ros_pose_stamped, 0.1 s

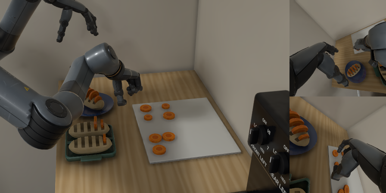R 610 -129 980, 13 -18 -97, 87 49 2, 29, tips 17 15 108, 27 78 109, 6 44 75, -13 40 66. L 505 6 1187, 0 0 -100, -100 0 0, 96, tips 17 13 122, 29 -106 123, 6 -107 125, -18 -107 121. Base. Camera 26 -1090 1637, 48 72 -50, 83 -56 0
right_pose: {position: {x: 0.6105, y: -0.1294, z: 0.9799}, orientation: {x: 0.502, y: 0.858, z: -0.048, w: 0.102}}
right_gripper: {position: 0.0293}
right_thumb: {thumb_x: 0.0167, thumb_y: 0.0150, thumb_z: 0.1081}
right_index: {index_x: 0.0268, index_y: 0.0777, index_z: 0.1093}
right_middle: {middle_x: 0.0056, middle_y: 0.0439, middle_z: 0.0747}
right_ring: {ring_x: -0.0131, ring_y: 0.0401, ring_z: 0.0663}
left_pose: {position: {x: 0.5055, y: 0.0064, z: 1.1872}, orientation: {x: -0.707, y: 0.707, z: 0.001, w: 0.000}}
left_gripper: {position: 0.0960}
left_thumb: {thumb_x: 0.0169, thumb_y: 0.0127, thumb_z: 0.1220}
left_index: {index_x: 0.0291, index_y: -0.1060, index_z: 0.1235}
left_middle: {middle_x: 0.0056, middle_y: -0.1069, middle_z: 0.1246}
left_ring: {ring_x: -0.0180, ring_y: -0.1070, ring_z: 0.1210}
base: {forward: 0.0000, left: 0.0000, turn_left: 0.000}

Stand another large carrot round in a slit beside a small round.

right_pose: {position: {x: 0.6322, y: -0.1262, z: 0.9734}, orientation: {x: 0.534, y: 0.844, z: -0.017, w: 0.041}}
right_gripper: {position: 0.0289}
right_thumb: {thumb_x: 0.0168, thumb_y: 0.0149, thumb_z: 0.1081}
right_index: {index_x: 0.0266, index_y: 0.0778, index_z: 0.1093}
right_middle: {middle_x: 0.0056, middle_y: 0.0439, middle_z: 0.0742}
right_ring: {ring_x: -0.0132, ring_y: 0.0401, ring_z: 0.0664}
left_pose: {position: {x: 0.5053, y: 0.0061, z: 1.1874}, orientation: {x: -0.707, y: 0.707, z: 0.001, w: 0.000}}
base: {forward: 0.0001, left: 0.0000, turn_left: 0.000}
